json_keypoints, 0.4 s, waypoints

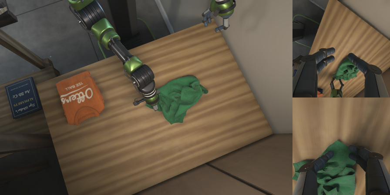R 609 -106 25, 0 0 -100, -100 -7 0, 36, tips 0 -27 145, 12 26 146, -12 26 146. L 463 264 237, 5 0 -100, 94 35 5, 32, tips 0 25 146, 12 -24 147, -12 -24 146. Base. Camera 754 -197 973, -18 8 -98, 44 90 0
{"right": {"points": [609.4, -106.2, 144.6, 637.3, -104.3, 24.5, 581.1, -108.4, 24.6], "thumb": [0.0, -27.5, 145.3], "index": [11.5, 26.1, 146.3], "middle": [-11.5, 25.8, 146.5]}, "left": {"points": [457.1, 263.9, 356.5, 487.7, 273.2, 237.9, 439.1, 255.0, 235.3], "thumb": [0.0, 25.3, 145.7], "index": [11.5, -23.6, 146.6], "middle": [-11.5, -23.9, 146.5]}, "base": [0.0, 0.0, 0.000]}

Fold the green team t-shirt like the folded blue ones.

{"right": {"points": [609.2, -106.1, 138.1, 637.3, -104.2, 18.1, 580.8, -108.3, 18.2], "thumb": [0.0, -27.2, 145.2], "index": [11.5, 26.2, 146.2], "middle": [-11.5, 25.7, 146.5]}, "left": {"points": [457.0, 263.8, 356.5, 487.9, 273.1, 238.0, 438.8, 254.8, 235.4], "thumb": [0.0, 25.6, 145.8], "index": [11.5, -24.0, 146.7], "middle": [-11.5, -24.3, 146.9]}}
